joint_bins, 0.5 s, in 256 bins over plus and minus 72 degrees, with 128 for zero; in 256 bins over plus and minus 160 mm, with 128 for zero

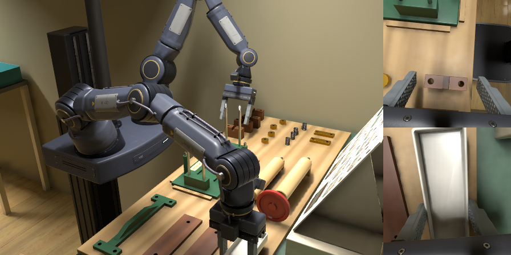R joints 4 73 -43 27 22 80 71, 675 -356 50, 0 0 -100, 100 -1 0, 57. L joints 8 20 -15 119 16 46 56, 362 241 84, 0 -45 -89, -100 0 0, 87. Torso joints 551. Base. Camera 995 -989 691, -50 76 -42, 84 54 -5

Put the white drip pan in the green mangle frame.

113 110 120 143 129 137 128 102 128 128 128 128 128 128 128 202 128 128 128 128
